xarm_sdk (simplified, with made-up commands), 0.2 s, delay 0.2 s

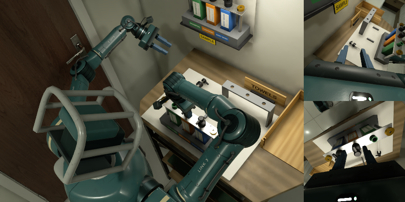R 405 24 229, 13 5 -99, 21 98 8, 50. L 621 302 231, 27 -77 -57, -94 -33 0, 38. Base. Camera -20 -464 1203, 32 51 -80, 66 -72 -20
right.set_servo_cartesian([405.1, 24.5, 228.9, 175.6, 6.7, 167.5])
right.set_gripper_position(383)
left.set_servo_cartesian([620.8, 302.1, 230.6, 179.6, -55.0, -70.5])
left.set_gripper_position(293)
base.move(0.0, 0.0, 0.0)

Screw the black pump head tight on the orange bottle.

right.set_servo_cartesian([421.2, 28.0, 195.3, 179.8, 0.5, 192.0])
left.set_servo_cartesian([621.0, 302.0, 230.4, 179.6, -55.0, -70.4])
base.move(0.0, 0.2, 0.0)
